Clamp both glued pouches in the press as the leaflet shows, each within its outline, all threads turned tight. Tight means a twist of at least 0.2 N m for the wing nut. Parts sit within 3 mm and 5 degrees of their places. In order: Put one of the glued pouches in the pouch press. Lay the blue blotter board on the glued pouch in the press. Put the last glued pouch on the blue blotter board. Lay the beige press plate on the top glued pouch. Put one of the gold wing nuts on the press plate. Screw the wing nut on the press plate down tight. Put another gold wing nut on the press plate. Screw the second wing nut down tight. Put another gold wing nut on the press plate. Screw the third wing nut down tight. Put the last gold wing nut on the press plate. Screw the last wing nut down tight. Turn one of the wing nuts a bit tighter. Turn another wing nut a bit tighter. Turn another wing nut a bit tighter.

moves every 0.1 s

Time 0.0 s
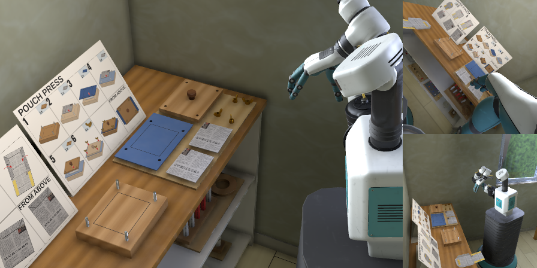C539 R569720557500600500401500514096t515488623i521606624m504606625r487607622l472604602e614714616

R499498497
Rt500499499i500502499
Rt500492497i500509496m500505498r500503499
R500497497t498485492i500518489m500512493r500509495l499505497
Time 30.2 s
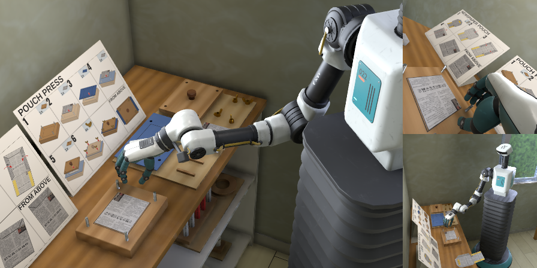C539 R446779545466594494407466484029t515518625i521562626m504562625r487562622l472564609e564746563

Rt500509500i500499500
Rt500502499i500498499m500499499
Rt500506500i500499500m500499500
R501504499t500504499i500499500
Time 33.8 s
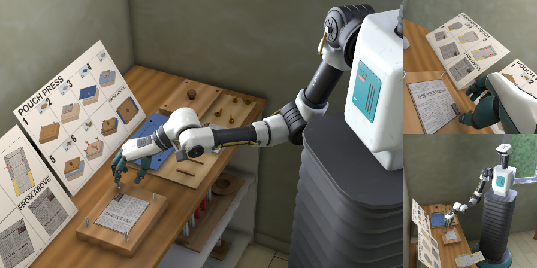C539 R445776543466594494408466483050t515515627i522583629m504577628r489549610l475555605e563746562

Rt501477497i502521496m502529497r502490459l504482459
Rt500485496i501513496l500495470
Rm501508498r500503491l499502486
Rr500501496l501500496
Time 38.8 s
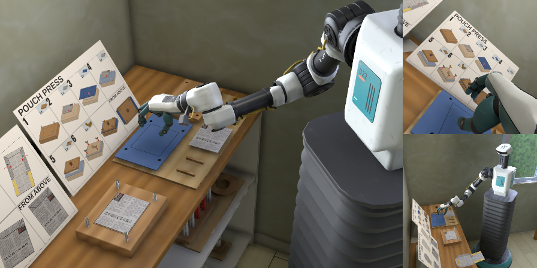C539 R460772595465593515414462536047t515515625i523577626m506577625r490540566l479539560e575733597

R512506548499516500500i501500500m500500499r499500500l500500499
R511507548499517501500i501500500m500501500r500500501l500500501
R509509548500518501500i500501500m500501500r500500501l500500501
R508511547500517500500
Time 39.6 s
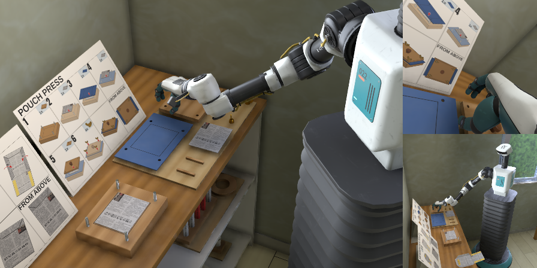C539 R468782636475593528441463572046t515517625i524577626m506577625r490540566l479539560e573724606

R510508533501512499500
R508505524501509499500
R505501512501505500500
R502499503
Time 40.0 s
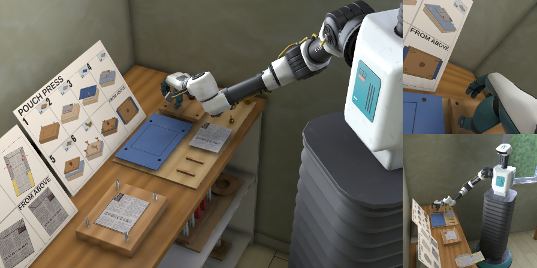C539 R470784645479593531449462577046t515517625i524577626m506577625r490540566l479539560e571724606

hold
hold
R499508498
R497518498500500499500
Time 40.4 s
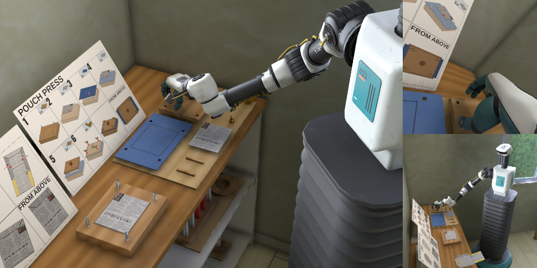C539 R470787645479593531449462577046t515517625i524577626m506577625r490540566l479539560e570725605

R498519498
R499514498
R500511498
R500511497
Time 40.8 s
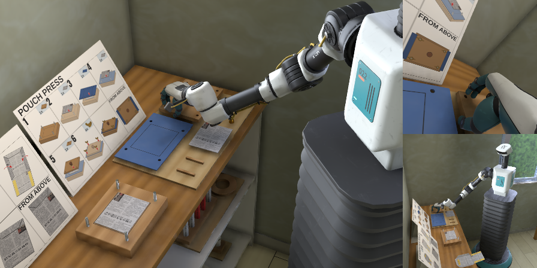C539 R470794645480593531449463577046t515517625i524577626m506577625r490540566l479539560e567730599

R498507495
R496503491
R494499488
R493498486
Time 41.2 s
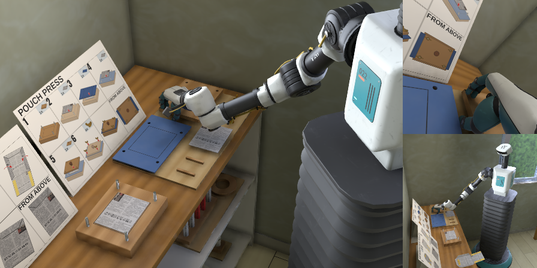C539 R468796642480593531449463577045t515517625i524577626m506577625r490540566l479539560e566732596

R493498486
R494498487
R496498492
hold
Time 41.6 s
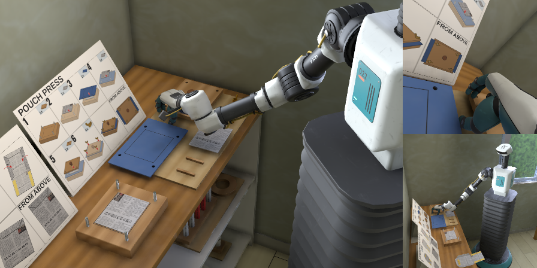C539 R466795638480593531449462577045t515517625i524577626m506577625r490540566l479539560e564734593

R501499499
hold
R501497499t500507500i500494500m500494500
R501492500t500503500i500499500m500499500
R501485502t500503500i500498500m500499500r500500499l500500499
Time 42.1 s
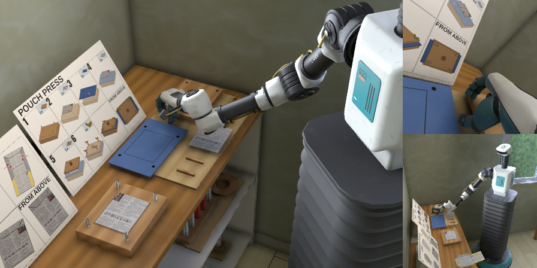C539 R466794638480593531449463577038t515521625i524574626m506574625r490540566l479539560e565733593

R501476502500497498500t500503499i500498500m500499500r500500498l500501498
R501472502500494496500t500506500i500494500m500495500r500501500l501500500
R501479501501489493500t500505500i500494500m500495500r500500501
R501489501501486492500t500504500i500494500m500495500l500500501
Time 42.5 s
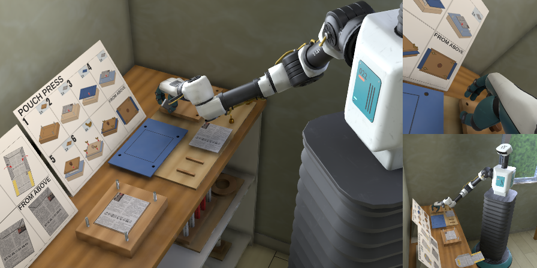C539 R467786639483594530438466570028t515526625i524569626m506570625r490540566l479539559e568728602

R502495501501484491500m500495500
R502497501501484490500t500502499m500499499r500500499l500500499
R503498500501484490500t500499500i500499500m500499500r499500500l501500500
R504498500501484490500t499500500m500499500r500500501
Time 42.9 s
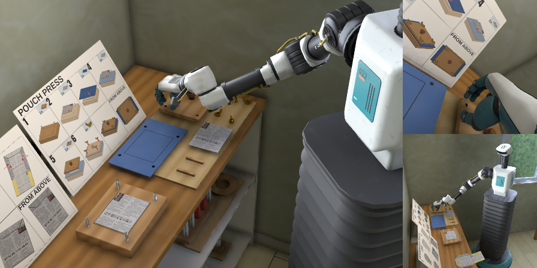C539 R468785639489595528419475553024t515528624i524566626m506567625r490540566l479539559e570722608

R506499500501484490500t500500501r500500501l500500501
R507499500501484491500t500501500
R507500500501484490500
R508500500501485490500
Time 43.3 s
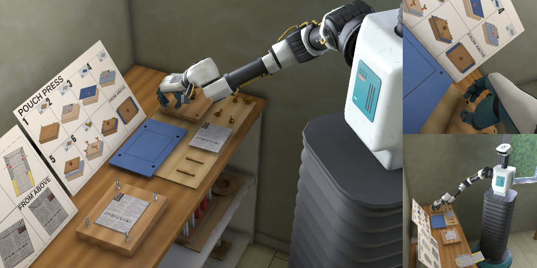C539 R471786640497596528406487532022t515528624i524565626m506566625r490540566l479539560e571715614

R509500501501485490500
R509500501501485489500
R509499500501485489500
R508499499501485489500
